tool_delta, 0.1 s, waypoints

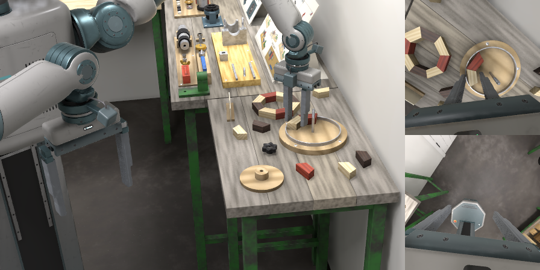R -244 680 957, 0 100 0, -81 0 -59, 128. L 219 917 1611, 0 100 0, 76 0 -66, 43. Base. Camera 1760, -3 51 86, 100 6 0

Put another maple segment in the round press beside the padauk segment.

R500500500500500500500 L500500492500500499500 B500500500
